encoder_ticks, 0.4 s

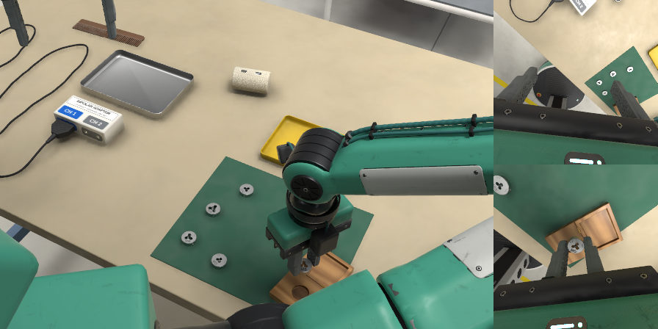R joints -25 111 7 140 87 -63 36, 352 -363 59, 0 0 -100, 35 -94 0, 24. L joints 113 5 -93 69 -68 97 -115, 615 -64 311, 0 0 -100, 0 -100 0, 110. Torso joints 538. Camera -104 -193 784, 67 -12 -73, -16 -99 1
1759,3309,2126,3638,3041,1331,2458,24,3330,2101,988,2834,1269,3149,741,110,538

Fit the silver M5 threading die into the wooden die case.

1777,3291,2090,3678,3003,1324,2492,0,3330,2101,988,2834,1269,3149,741,110,538
